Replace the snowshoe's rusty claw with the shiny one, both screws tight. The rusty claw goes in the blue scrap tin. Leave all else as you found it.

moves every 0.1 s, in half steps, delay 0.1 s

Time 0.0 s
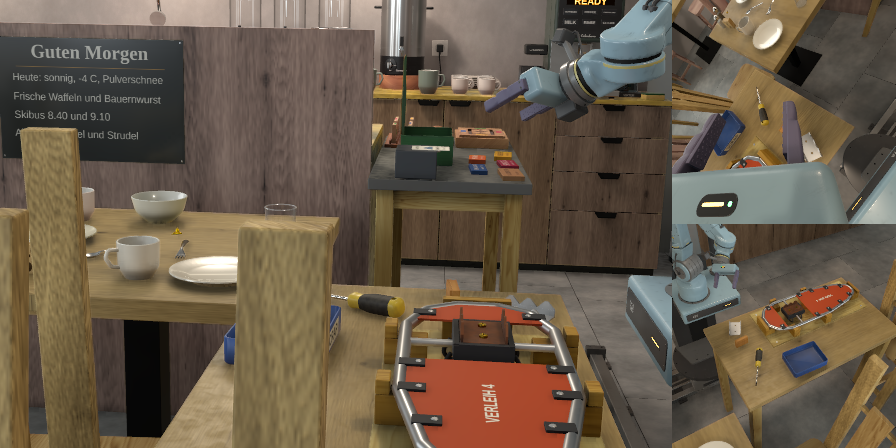C512 R571536624437550560576521562072e660459624

hold
B500496505
B500486518
B500472535
B499460549
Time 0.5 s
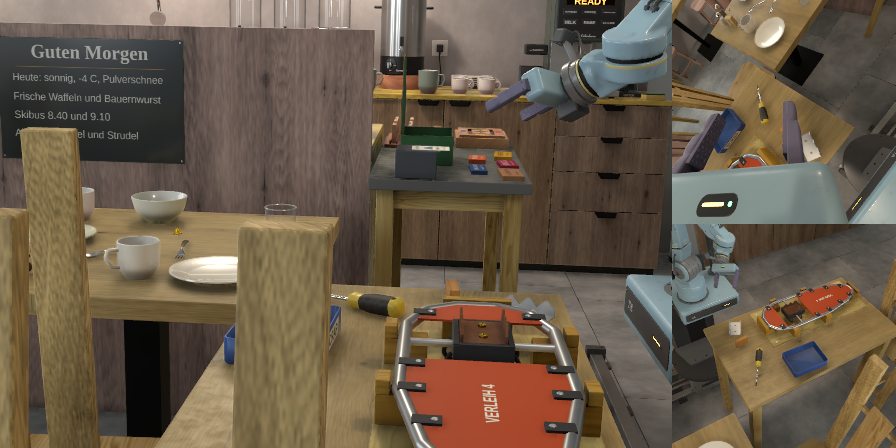C512 R571536624435550558573521565072e660459626

B497452560
B495449565
B493449566
B491455558
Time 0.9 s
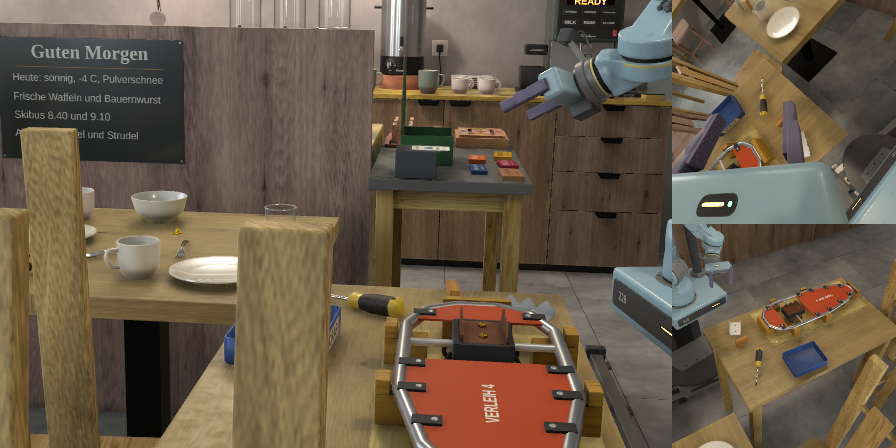C512 R576536628425550543559521578072e662459649

B490463548
B492475534
B496488517
hold
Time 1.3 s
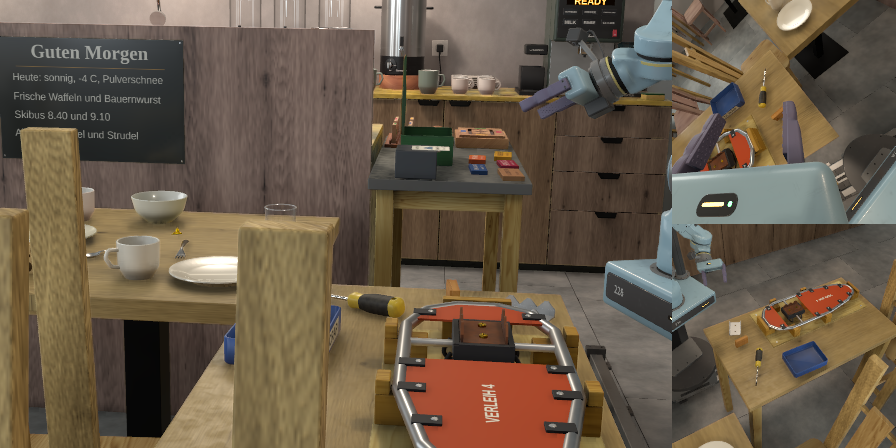C512 R580536630421550534550521584072e663459660

hold
hold
hold
hold
R491508495500500500486
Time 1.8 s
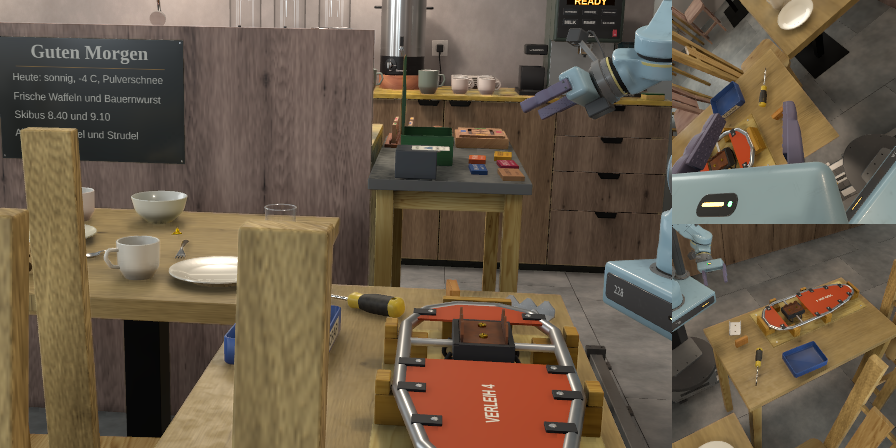C512 R580536630421550535550521584072e663459660

R479520492
R459538484503504499500
R444552478504506497500
R427566472505506496500
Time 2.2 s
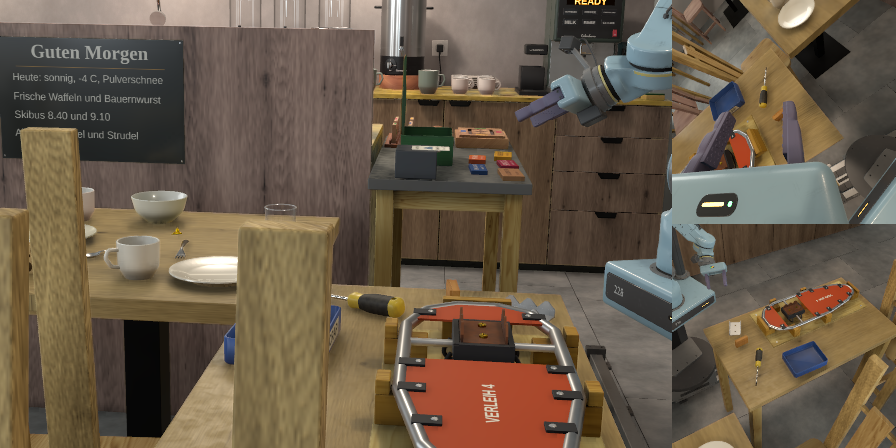C512 R576540628421550536551520584058e657459654

R422572469507506495500
R418576467507508495500
R414580465507508495500
R416578466505506494500
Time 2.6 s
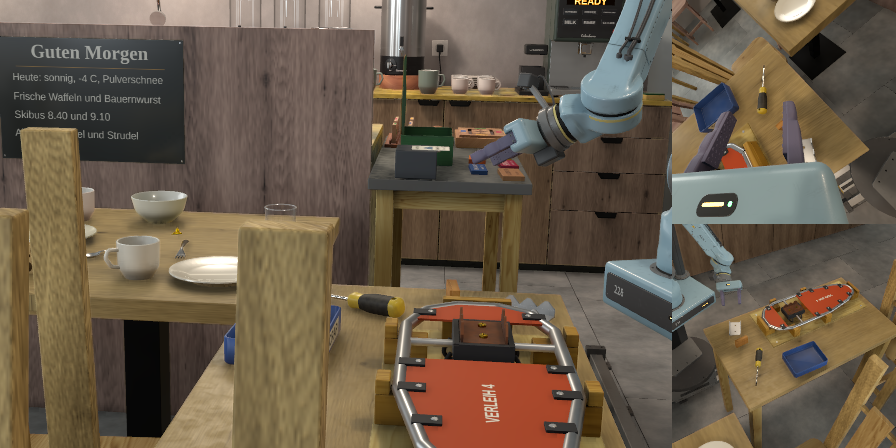C512 R559556621425551542556514582058e633464634

R416578466506504492500
R415580468506504492500
R420580473506502492500
R427584481505502491500
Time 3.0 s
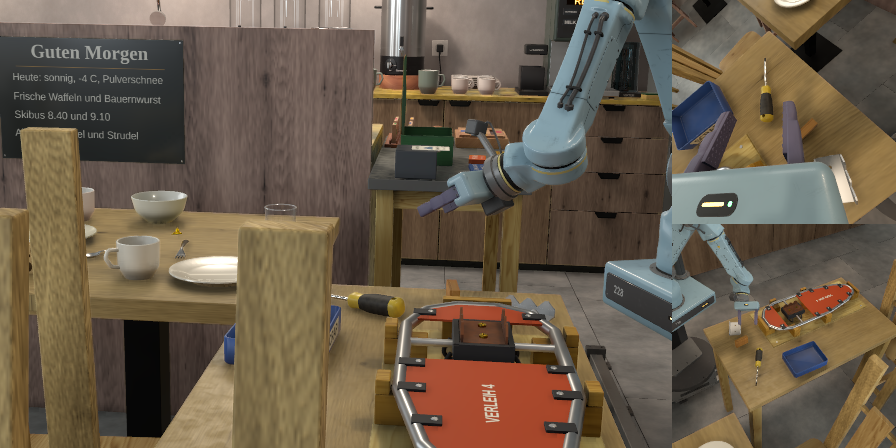C512 R538575613431553549561506579058e607482616

R436586490502500492500
R454576501503500495500
R475558510502500496500
R487538509
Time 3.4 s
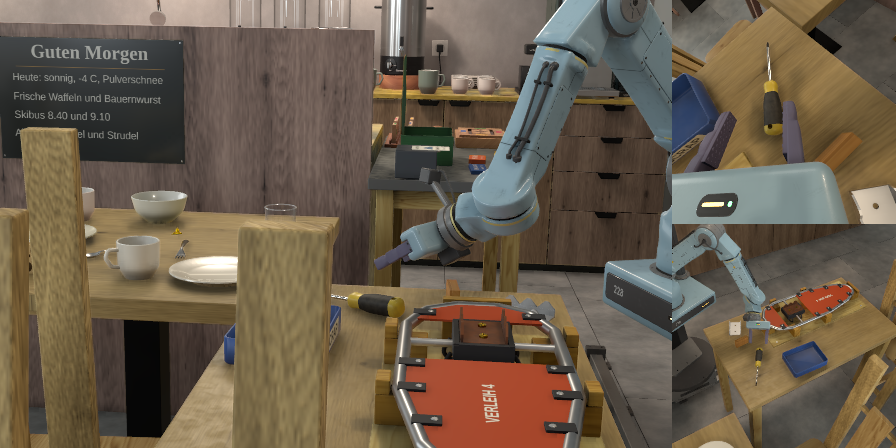C512 R527591612434555551562501579058e596494611

R492524507
hold
R500502500
hold
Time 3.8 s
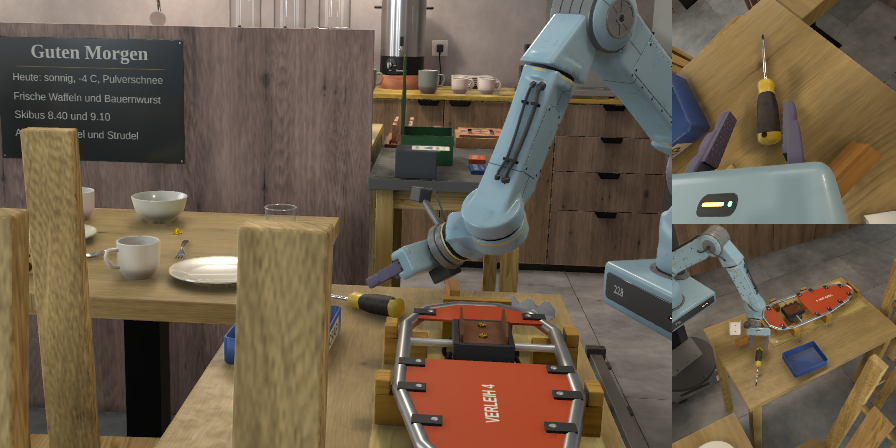C512 R525597613435556551562500579058e593498610

hold
hold
R490508502
R483518503
R479530503500502500500
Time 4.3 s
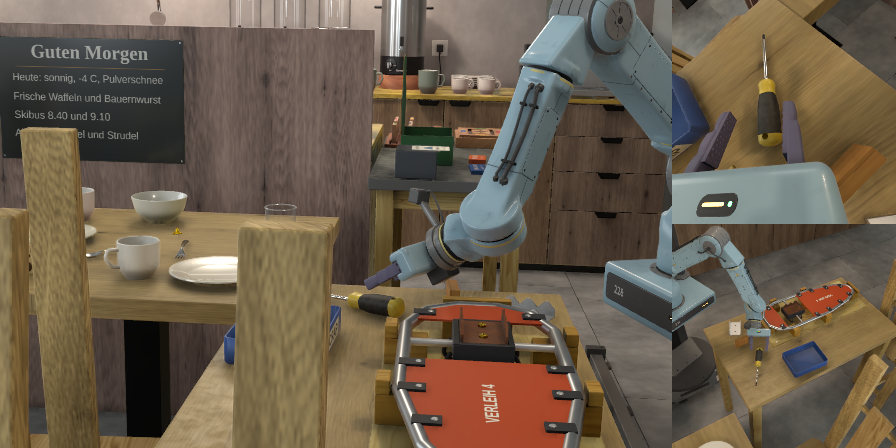C512 R523599613435556551562500579058e591500610

R479536501
R485532499500502500500
R494522499
hold
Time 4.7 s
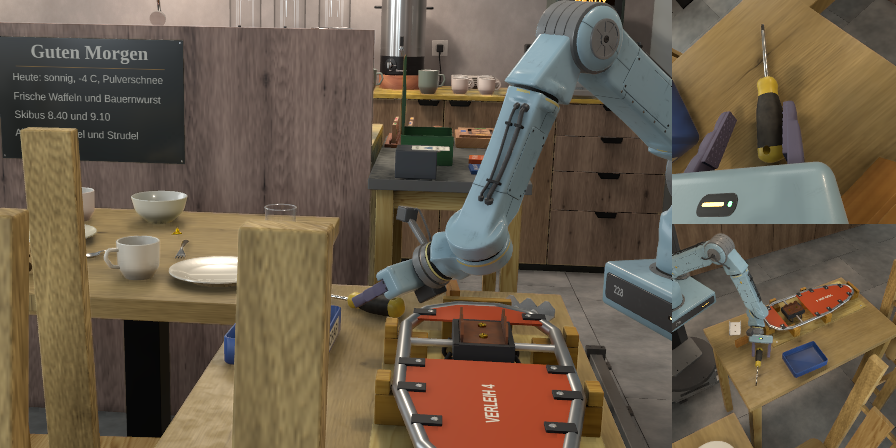C512 R520605613435556552563500578058e588505609

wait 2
R500500500
hold
R500504500
R500508500
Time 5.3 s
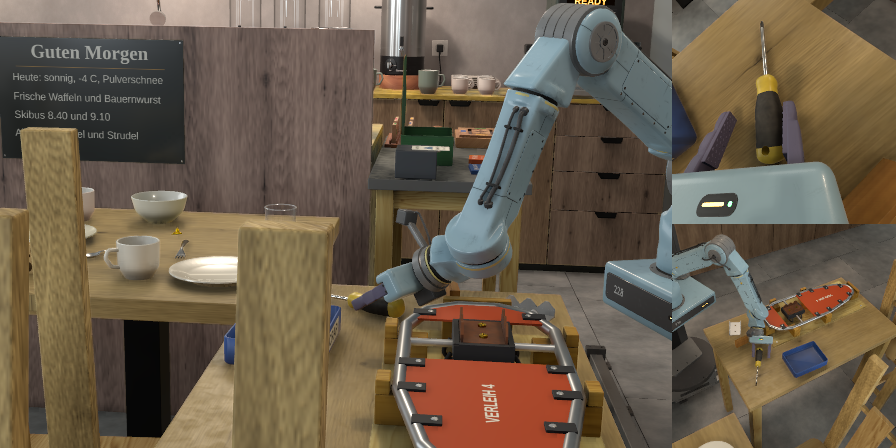C512 R520606613435556552563500578058e587506608

R500510500
R500510500
R500512500
R500512500
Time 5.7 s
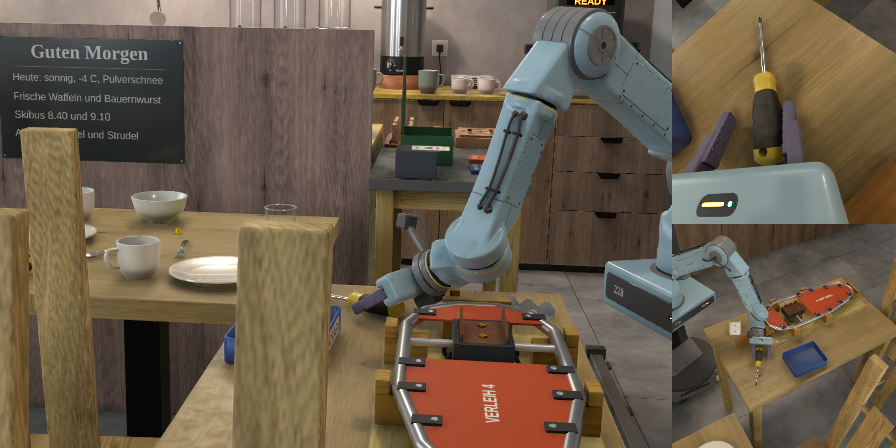C512 R520608613435556552563500578058e586507608

R500512500
R500510500
R500500500
hold
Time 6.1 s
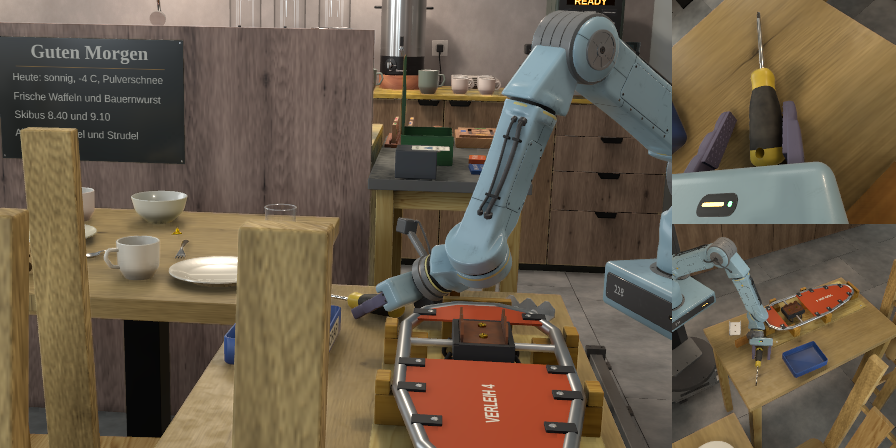C512 R520609613435555552563501578058e586509607

hold
hold
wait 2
R497498496501500498460
R495498493501500498490
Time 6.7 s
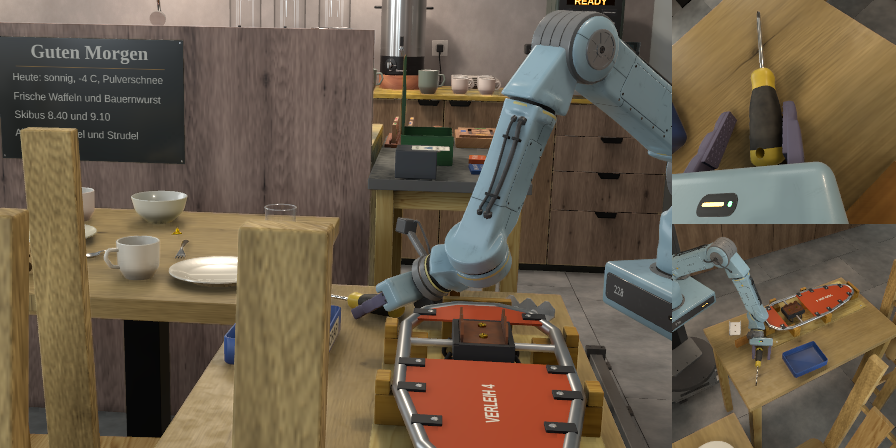C512 R520609613435556552563500578058e586508607

R496498495500500500460
R498500499500500500460
R500500500500500500460
R500500500500500500465
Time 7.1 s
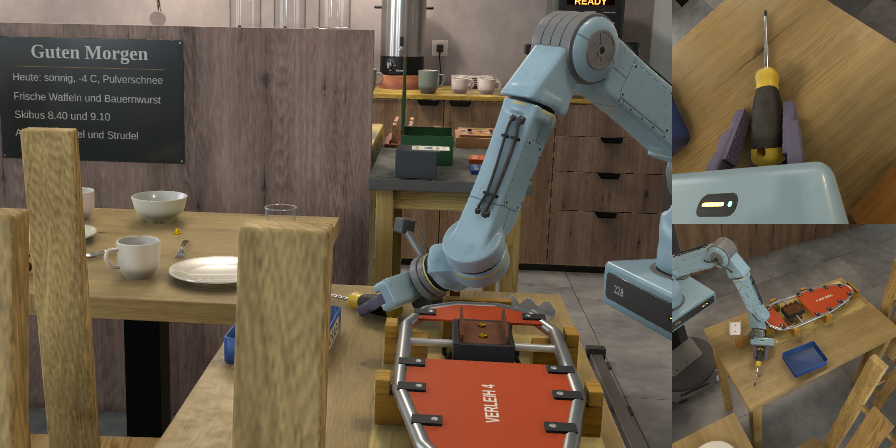C512 R519609613436556552563500578032e586509607

hold
hold
hold
R501484494
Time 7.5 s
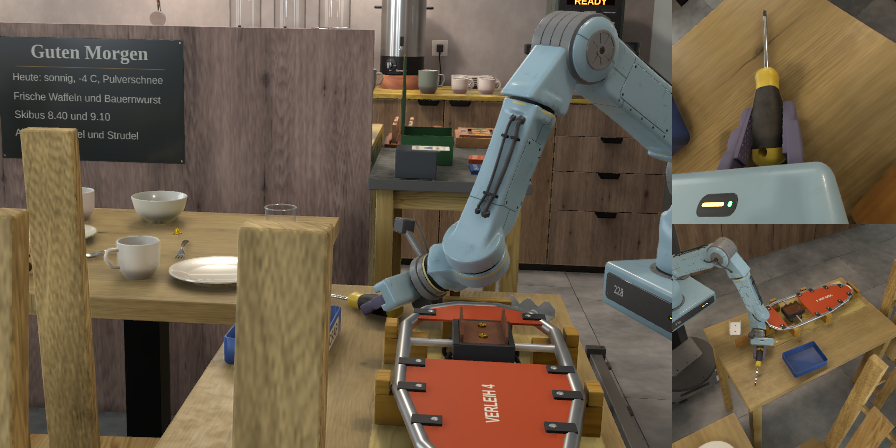C512 R519609612436556552563500578031e586509607

R504466488499504502500
R507436477492520512500
R511410465486538524500
R516398450477558540500
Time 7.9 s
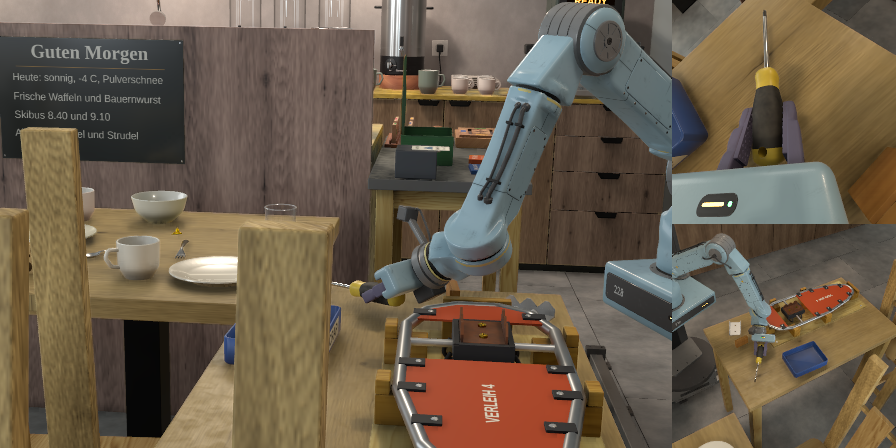C512 R520602610437555555567504574031e589504607

R521400437470574554500
R526416428464580562500
R527430426462578566500
R526440423461576568500e516528456
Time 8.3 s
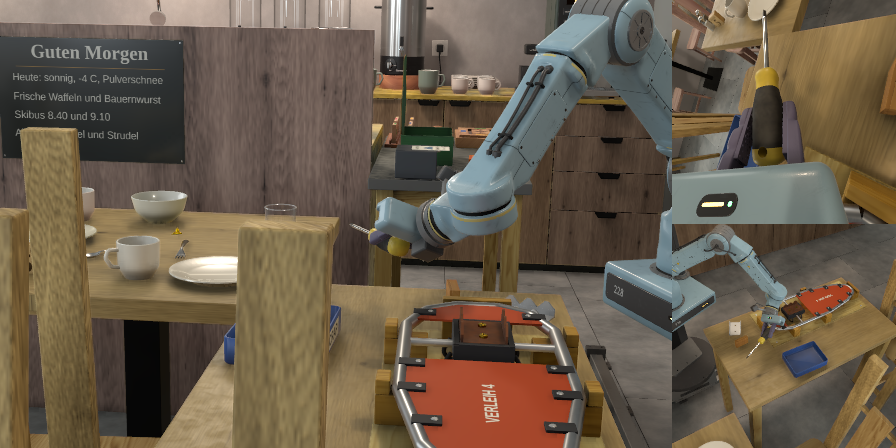C512 R525581597451549572585545528031e597502600

R524446422458572569500e512528463
R525446421453572570500e512524468
R524448418449568568500
R522446413442564565500
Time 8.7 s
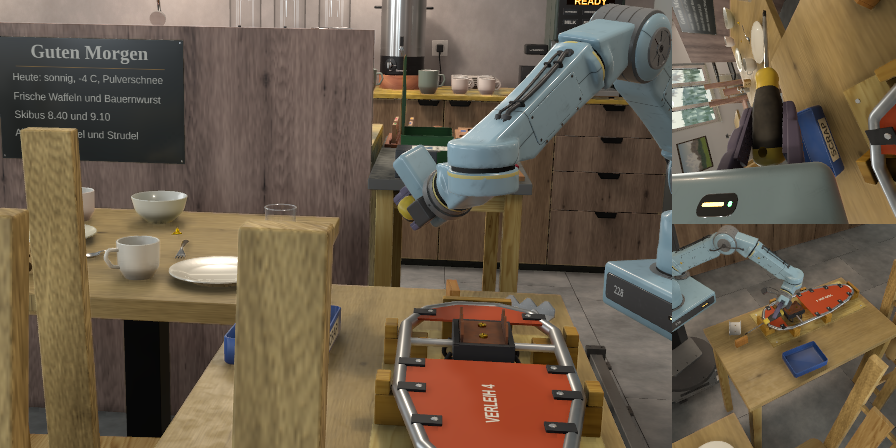C512 R530568580468553578549580466031e601507592

R522446408437558562500
R522442404432550559500
R523438397430544554500
R525438389430538545500
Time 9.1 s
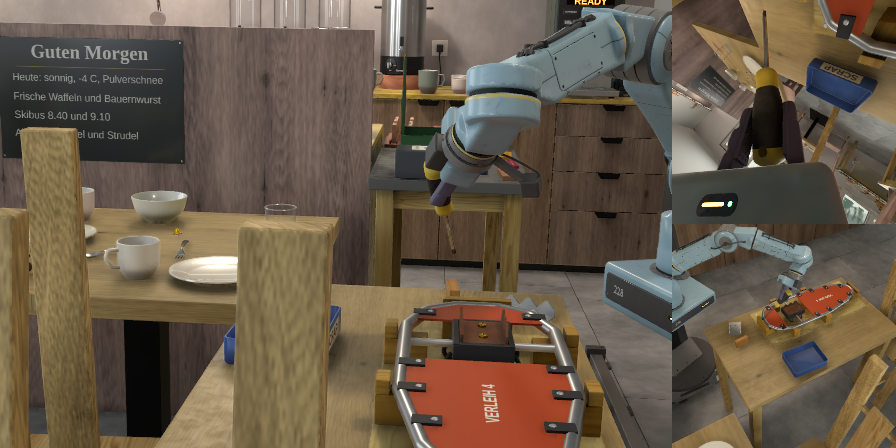C512 R536554557469576557481554418031e606504590

R524448382432530537500
R520482400449518526500
R516514425470510514500
R509530451486504506500
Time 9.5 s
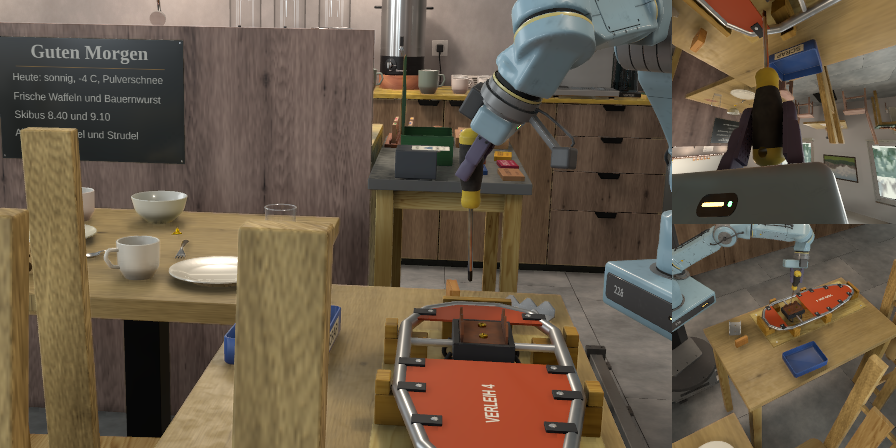C512 R541546537459586531456511411031e609504588

R504524475
R502512492
hold
hold
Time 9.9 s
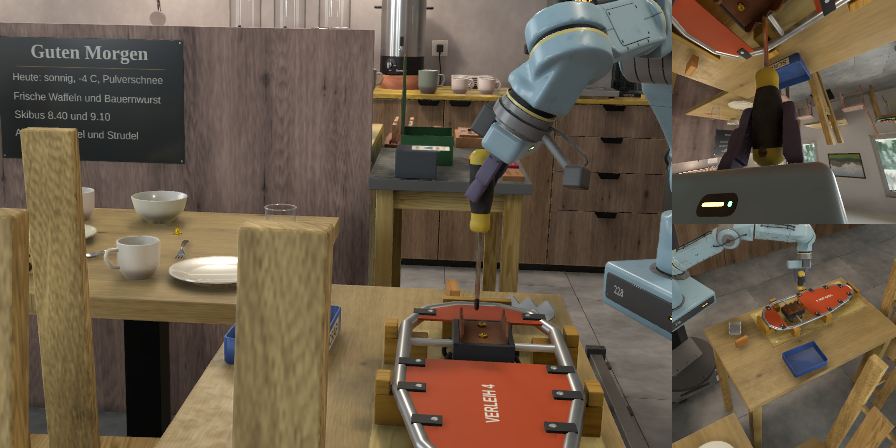C512 R543551530457587526454504411031e610507585

hold
R500500500
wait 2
R506504496
R513510493
R516514490
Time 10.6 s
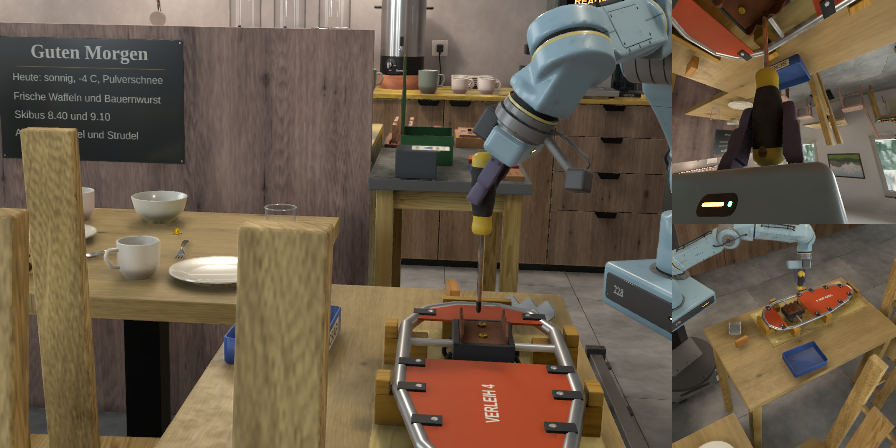C512 R544552529457587526454504411031e610507585

R515516492
R511516497
R502514501
hold
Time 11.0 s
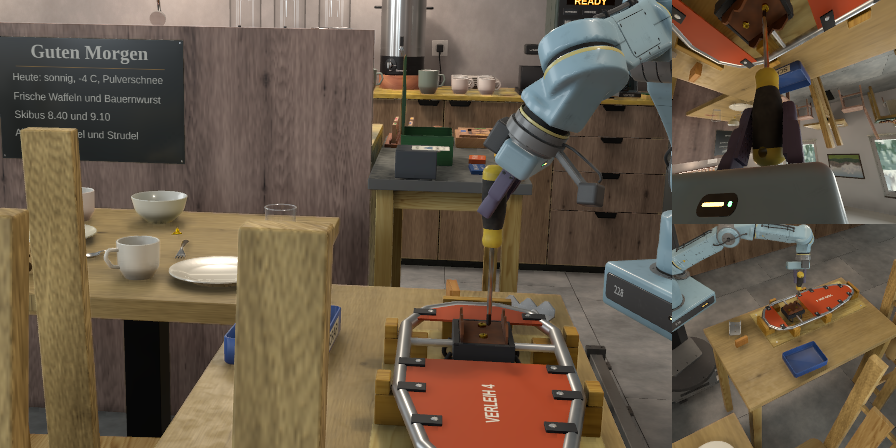C512 R546555528457587526454504411031e611507584

hold
hold
R500500500
R499504502
R498508504
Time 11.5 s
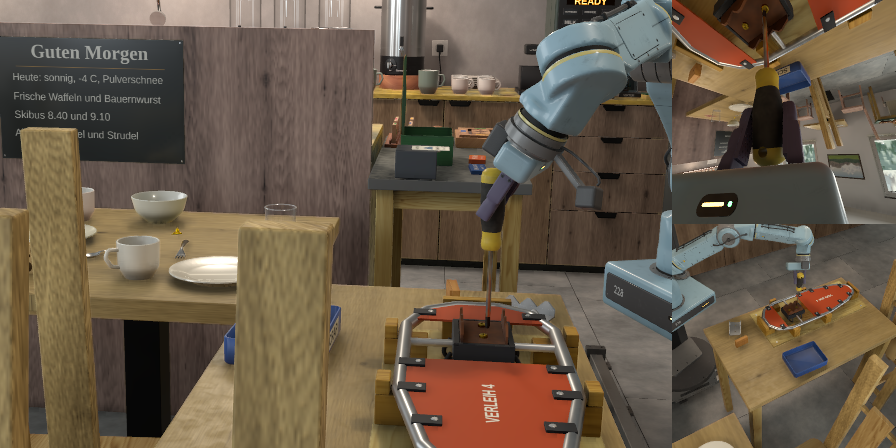C512 R546556528457587526454504411031e611507584

R495510504
R495508504
R495508504
R495510504
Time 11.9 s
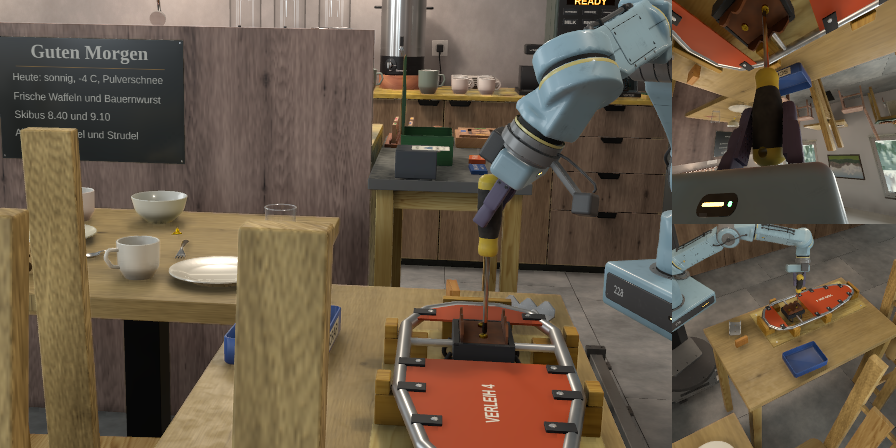C512 R545558529457587526454504411031e611506584

R495510504
R501500498
hold
hold
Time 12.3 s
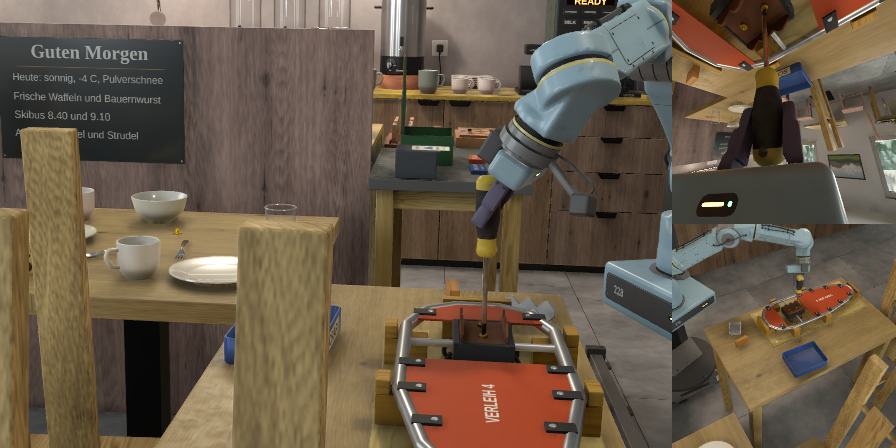C512 R545558529457587526454504411031e611507584

hold
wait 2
R501502503
R503506504
R501512503501492498500
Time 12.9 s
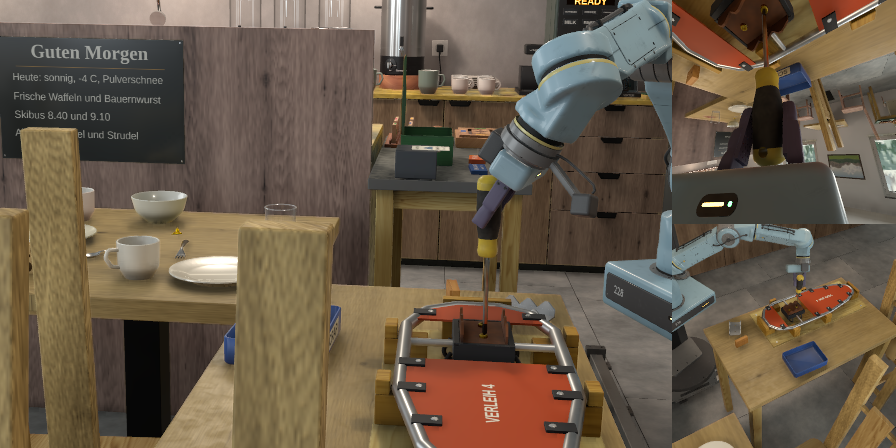C512 R545558529457587525454503411031e611506585

R504512497504476497500
R505512496504466497500
R504512500502464496500
R504512500502464496500
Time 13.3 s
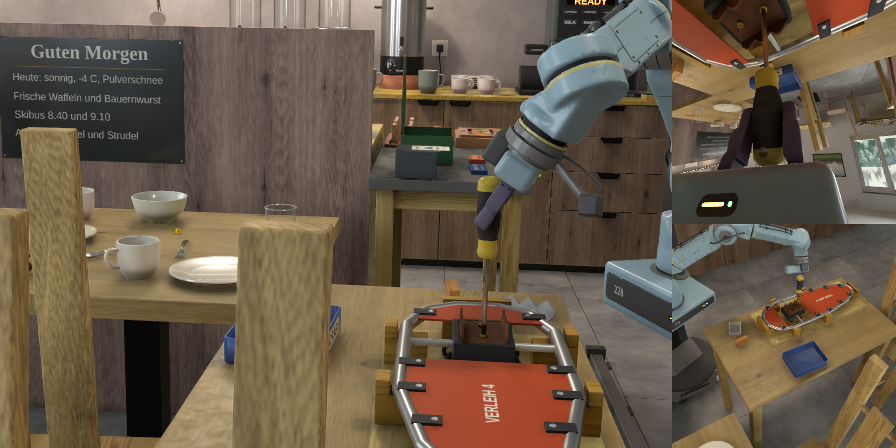C512 R545559528453586519468503405031e612502588

R505512498504462497500
R507514499504462497500
R506514501504462497500
R504514500505464496500
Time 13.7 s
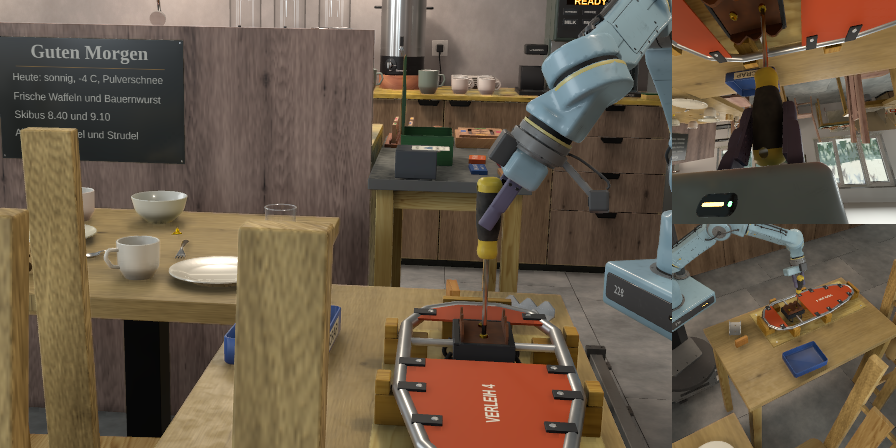C512 R546559528449586502499502400031e612493596

R505514498506462496500
R507514504504462497500
R507514504504462497500
R504516500506464496500
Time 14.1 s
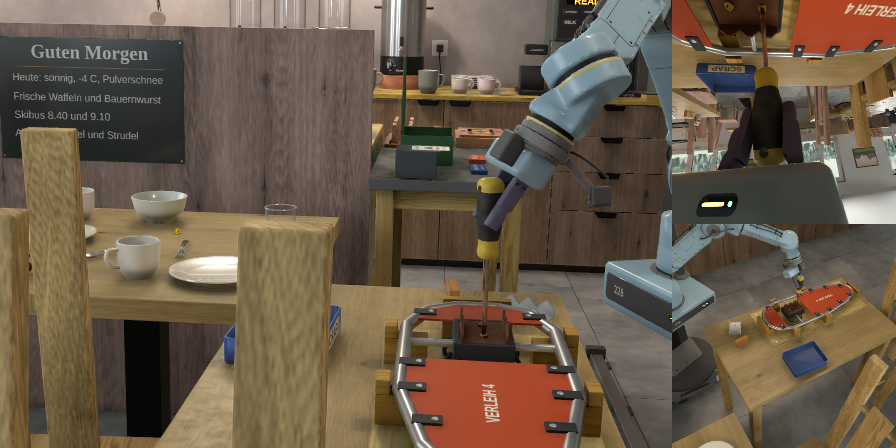C512 R548559527450586488527502404031e611489602

R504516502506462496500
R505516503505462498500
R504514506504464497500
R504514505505464498500
